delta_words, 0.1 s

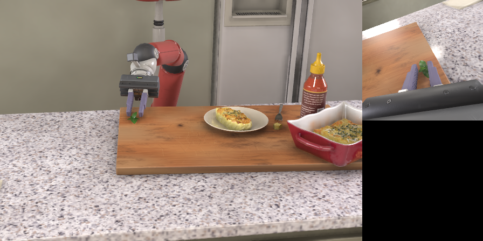R -120 581 1446, -8 47 -88, -100 0 9, 23. Camera 1539, 1 39 92, 100 -2 0

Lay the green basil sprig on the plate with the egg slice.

R down 3 near 1 tipaway 0
